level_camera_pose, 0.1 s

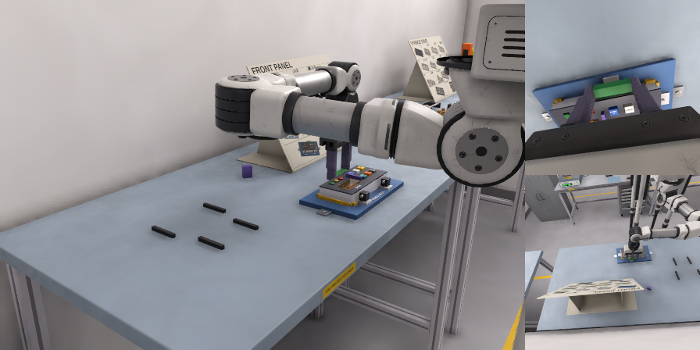R 180 375 1079, 1 100 1, 61 -1 79, 57. Base. Camera 416, 0 34 94, 100 0 0
R545594520501600501561499579057 B500500500

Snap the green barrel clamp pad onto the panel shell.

R545595520501600501561499579047
